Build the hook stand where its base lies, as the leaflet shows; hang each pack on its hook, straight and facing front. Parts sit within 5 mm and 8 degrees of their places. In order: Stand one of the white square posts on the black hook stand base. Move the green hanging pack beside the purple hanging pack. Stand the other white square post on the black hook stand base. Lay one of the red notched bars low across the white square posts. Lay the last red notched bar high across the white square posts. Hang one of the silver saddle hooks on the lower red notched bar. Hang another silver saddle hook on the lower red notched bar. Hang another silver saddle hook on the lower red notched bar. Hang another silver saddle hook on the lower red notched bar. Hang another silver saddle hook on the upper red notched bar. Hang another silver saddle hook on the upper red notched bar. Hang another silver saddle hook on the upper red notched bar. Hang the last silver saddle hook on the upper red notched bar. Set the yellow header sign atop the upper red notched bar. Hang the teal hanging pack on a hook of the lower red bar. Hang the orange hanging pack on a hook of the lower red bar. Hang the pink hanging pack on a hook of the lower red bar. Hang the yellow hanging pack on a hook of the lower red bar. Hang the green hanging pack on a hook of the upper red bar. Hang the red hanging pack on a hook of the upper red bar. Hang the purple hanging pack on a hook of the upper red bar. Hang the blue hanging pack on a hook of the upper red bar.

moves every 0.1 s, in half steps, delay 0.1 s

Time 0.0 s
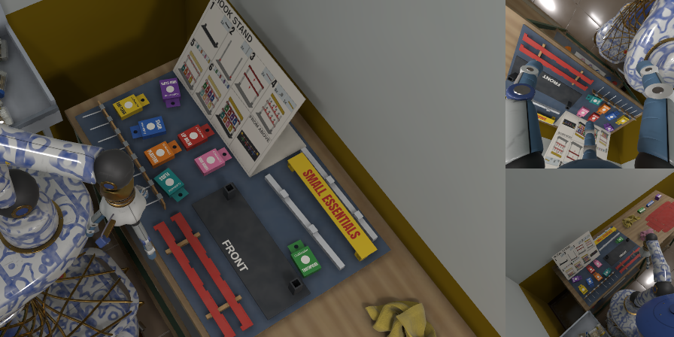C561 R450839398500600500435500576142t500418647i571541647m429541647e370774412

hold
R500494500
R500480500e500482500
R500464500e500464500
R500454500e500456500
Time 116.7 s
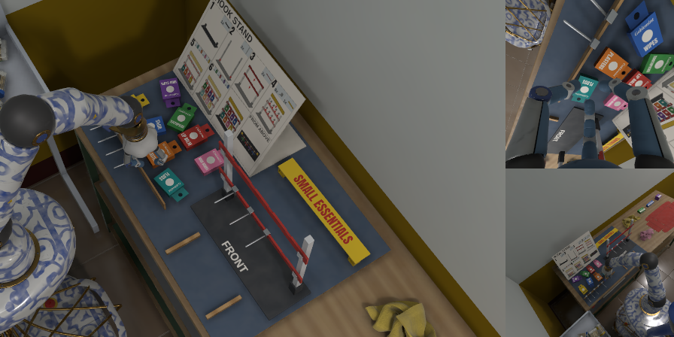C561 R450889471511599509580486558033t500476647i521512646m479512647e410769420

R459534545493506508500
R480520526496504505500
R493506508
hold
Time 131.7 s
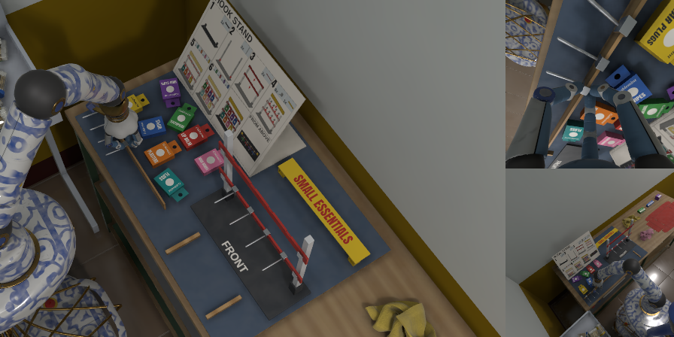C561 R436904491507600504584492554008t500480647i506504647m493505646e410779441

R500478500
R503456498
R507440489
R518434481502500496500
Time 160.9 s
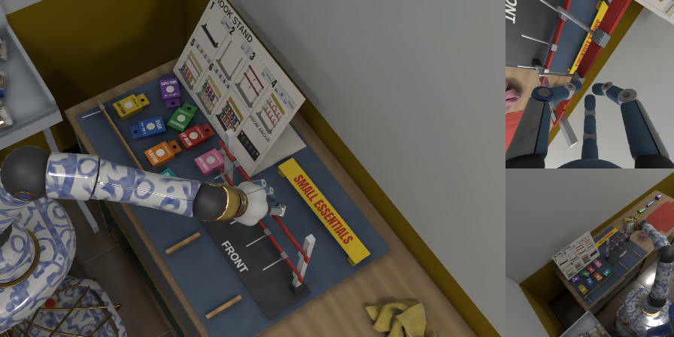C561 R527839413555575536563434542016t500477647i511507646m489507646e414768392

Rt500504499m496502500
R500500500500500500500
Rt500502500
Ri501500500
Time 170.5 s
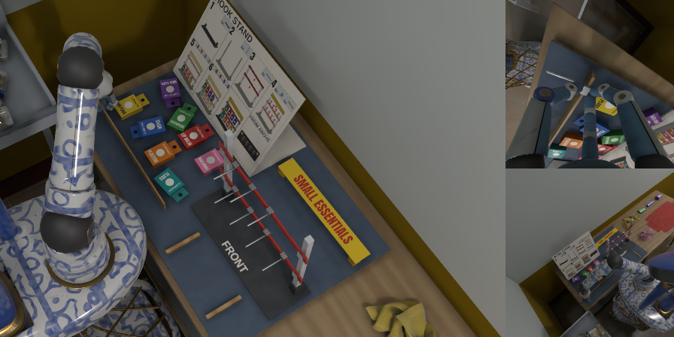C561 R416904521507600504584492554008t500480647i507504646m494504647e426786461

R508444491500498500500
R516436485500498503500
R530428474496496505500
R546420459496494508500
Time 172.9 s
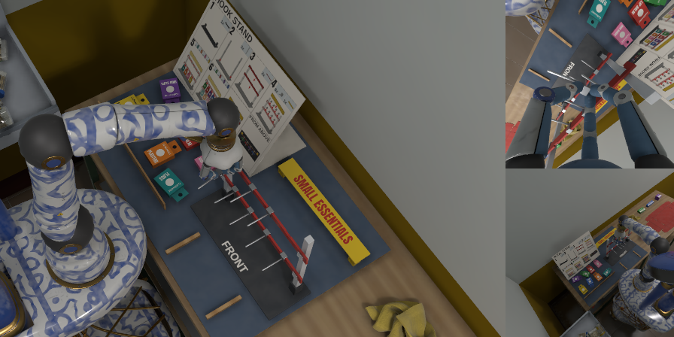C561 R501838432504599511574490566008t500480647i507504646m494504647e424758401

R585484404514512476500
R583488405513512475500
R577494410515514473500
R571502419515514473500
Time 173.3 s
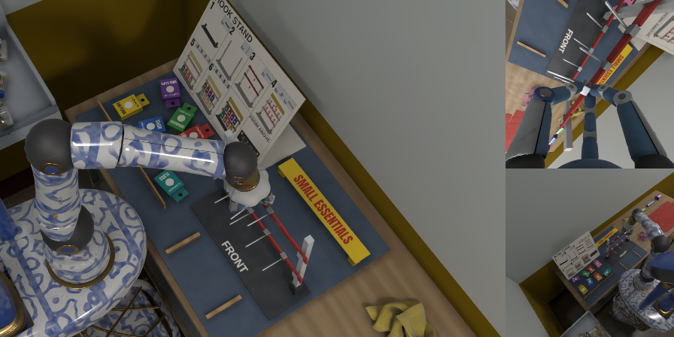C561 R519835412520596520576472559008t500480647i507504646m494504647e427758399

R562508434513512475500
R547510450510508477500
R528508471506506485500
R511504489
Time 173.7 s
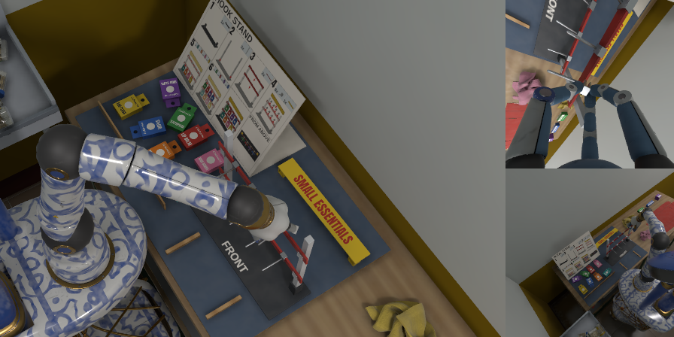C561 R533836398538589527574454549008t500480647i507504646m494504647e432759397

hold
R503502500502500499500
hold
R500500500
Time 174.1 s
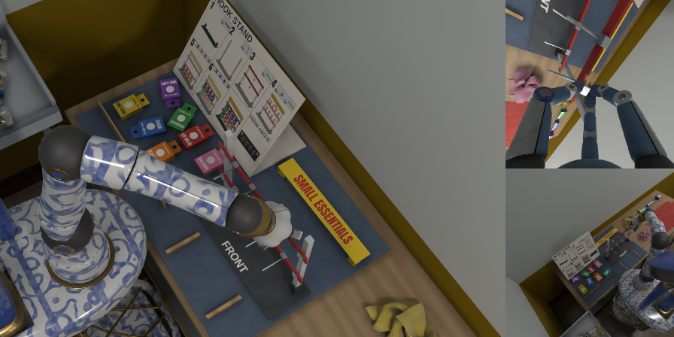C561 R534836397541587528573451548008t500480647i507504646m494504647e433759397

hold
hold
R500510503497496500500
R501522504494494499500
R501524504
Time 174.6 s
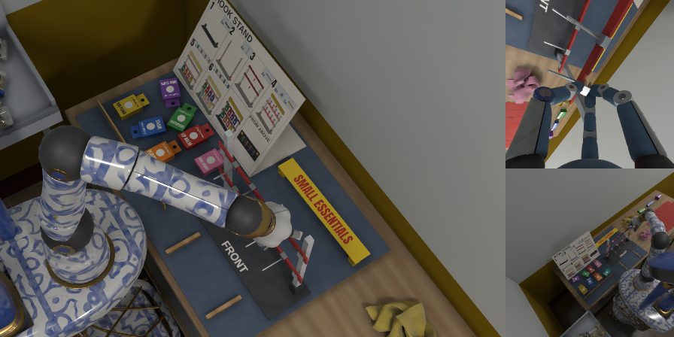C561 R534837397541587528572451549008t500480647i507504646m494504647e433759396

R502518503
R504510502
R505504504
R505502504502500499500
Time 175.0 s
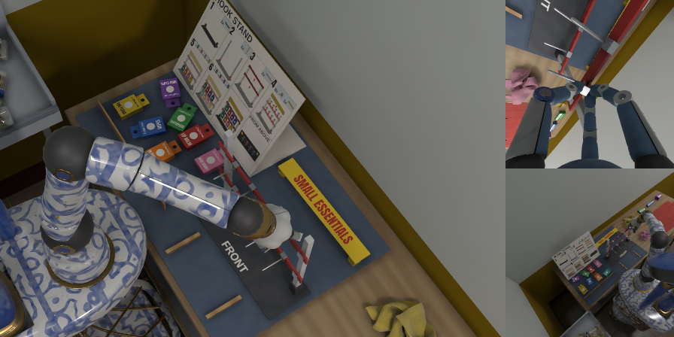C561 R535841398540587527571452551008t500480647i507504646m494504646e435759397

R504500502503500498500
hold
hold
hold
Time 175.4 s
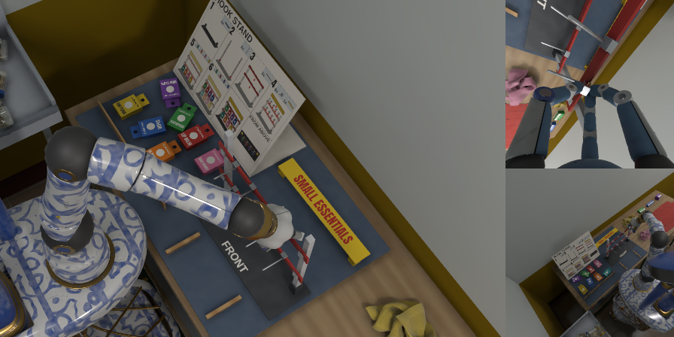C561 R536841398541587528571450550008t500480647i507504646m494504646e435759397

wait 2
R500500500500500497500t500503499i497498498m503498498
R501498502502500496500t500501500i499500500m501500500
R501496502504500495500t500499500i501501500m499501500
R501496502504500495500t500498500i502501500m498501500
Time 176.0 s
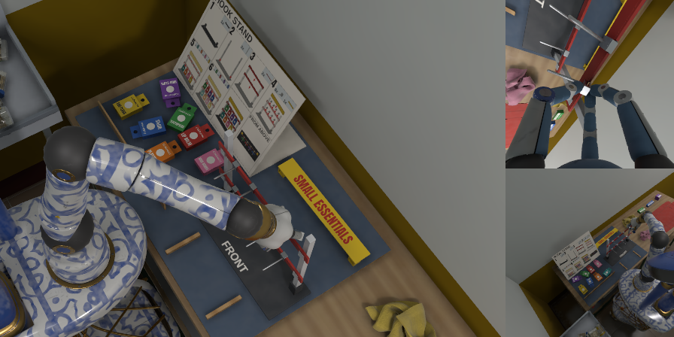C561 R536841398543586529570448550009t500479647i507505647m493505647e435759397

R500496500504500495500t500498500i502501500
R501496502505500494500t500497500i502501500m498501500
R501498502505500491500i502501500m498501500
R504498502509500488500
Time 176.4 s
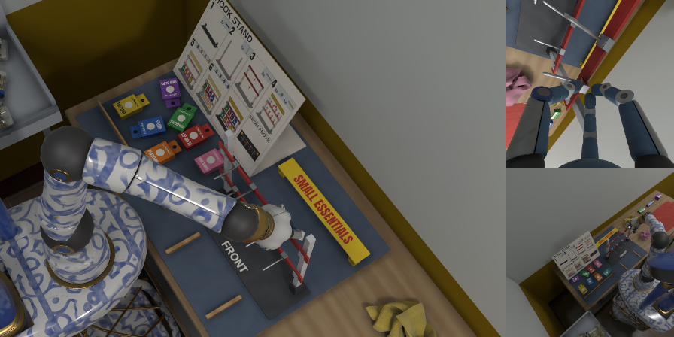C561 R536840399547583532567444548014t500476647i509506647m492506647e434759396

R504498502510500487500
R503496500509500488500
R494488495505500491500t500501500i503502500m497502500
R487482490502500496500t500503500i505503500m494503500
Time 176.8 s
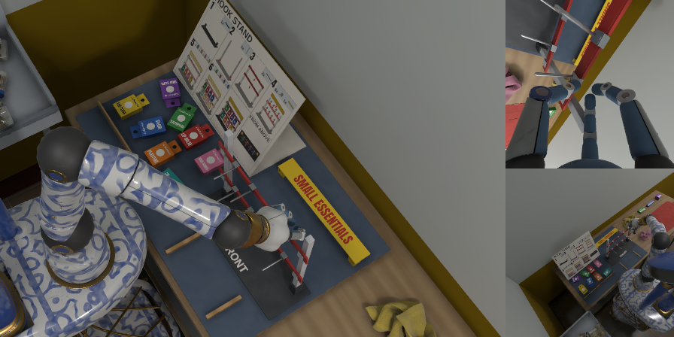C561 R537839399554576536562435544016t500475647i510506646m490506647e432759396

R489486493t500504499
R496494498t500505499
hold
Rt500503500i501500500
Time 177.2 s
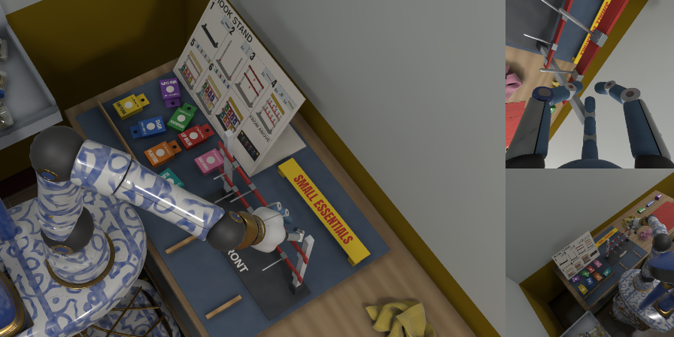C561 R535837398555575537561434544021t500480646i515509646m485509647e429758396

hold
hold
hold
R504490512493490501500t500497500i503502500m497501500
R509482528486480501500t500491500i508504500m492504500
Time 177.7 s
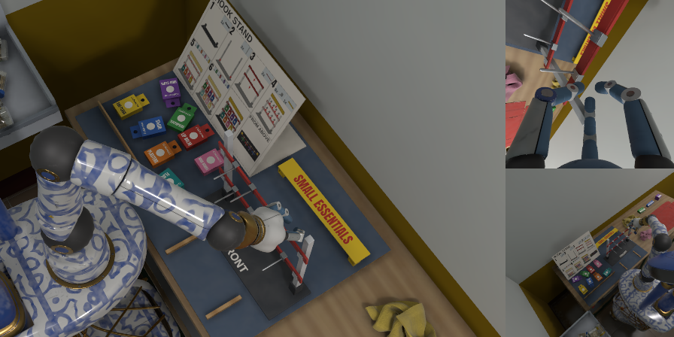C561 R535837398554576537561435545020t500482646i515509646m485509647e429758396

R526490556478470504500t500486500i512507500m488507500
R543506575472464509500t500483500i515509500m485509500
R557528593467460516500t500482500i516509500m484509500
R562546596465460520500t500483500i516509500m484509500e610534524
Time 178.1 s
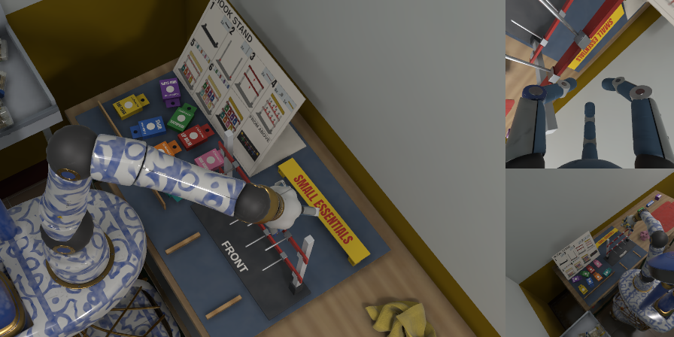C561 R542836411542585534551448568050t500466647i528516647m472516647e436760397

R560566593466460519500
R554578582469460516500
R549590573473460514500
R544598562476462511500
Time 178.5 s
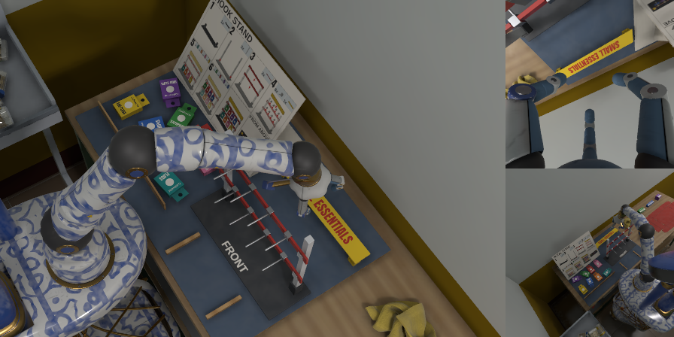C561 R554851429520596520532474591079t500452647i541523647m459524647e460769404

R538608552479464509500
R533616545479464509500
R528618536482468509500
R521612527485472507500
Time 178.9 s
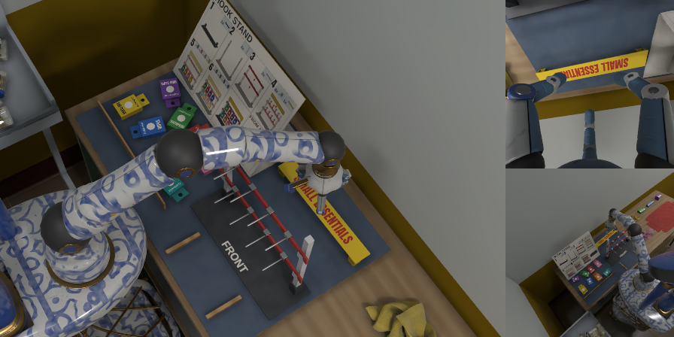C561 R561875439508599508508491599079t500452647i541524646m459524647e479787414

R514600517488476507500
R509584511491480507500
R504550505494488505500
hold
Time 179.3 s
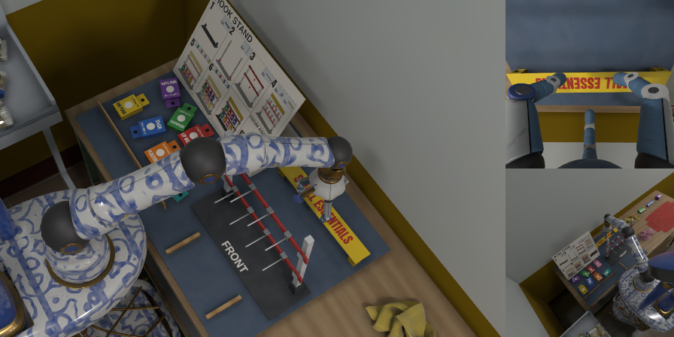C561 R564895443500600500492500600079t500452647i541524646m459524647e490804420

R499498498
hold
hold
R502518499
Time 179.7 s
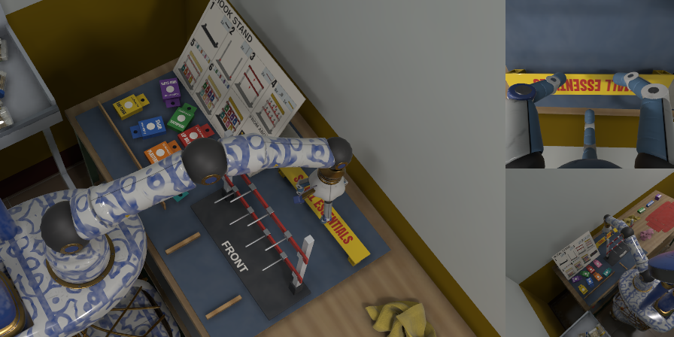C561 R564895443500600500491501600079t500452647i541524646m459524647e490806421

R502536496
R502540496
R500534497
R499532498
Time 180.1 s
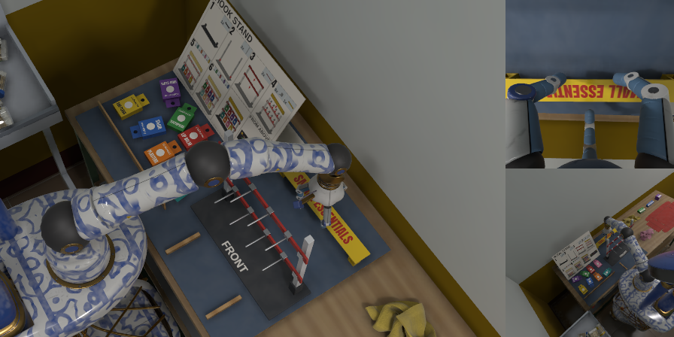C561 R564902442500600500491500600079t500452647i541524646m459524647e492808421

R500528500
R500516500
R500506500
hold
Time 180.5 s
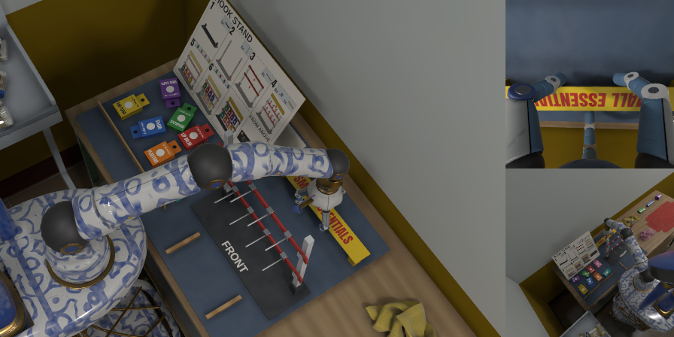C561 R564907442500600500491500600079t500452647i541524646m459524647e493811421

Rt500503500i498499500m502499500
Rt500508500i493496500m507496500
Rt500512500i490494500m510494500
Rt500512500i490494500m510494500
Rt500500499i499500499m502499499
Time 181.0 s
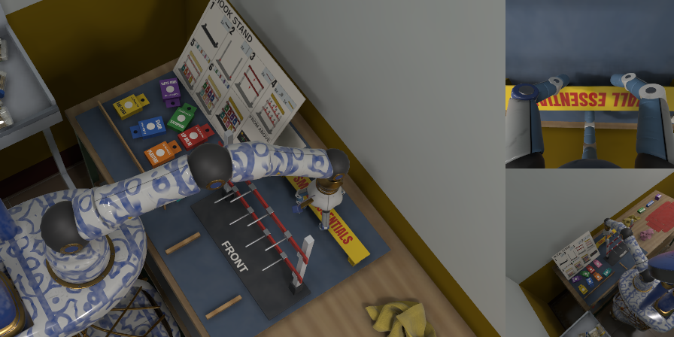C561 R564907442501600500491500600068t500459647i536521647m463521647e493811421

Rt500500499i499501499m503498499
hold
Rt500504500i496499500m506496499
hold
Ri497499500
hold
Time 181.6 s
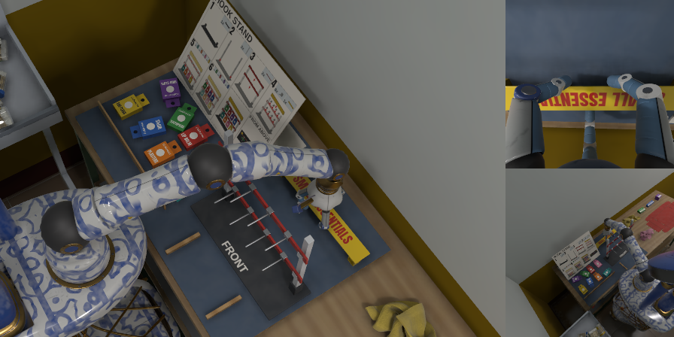C561 R564907442501600500491500600064t500461647i534518646m463522647e493811421

R500494500
R500472500502500499500
R500446500502502496500
R502424499504502492500
